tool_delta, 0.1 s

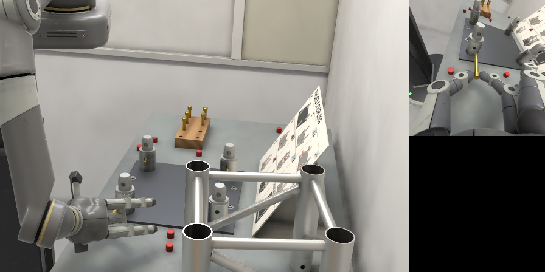R -194 709 1095, 29 50 82, 95 -25 -18, 9, tips 0 -18 175, 30 105 172, 0 14 177, -30 102 173. Base. Camera 775, 2 41 91, 100 -4 0

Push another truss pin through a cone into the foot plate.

R499496520500499500491t500522490i500503497m500466482r500500500 B500500500
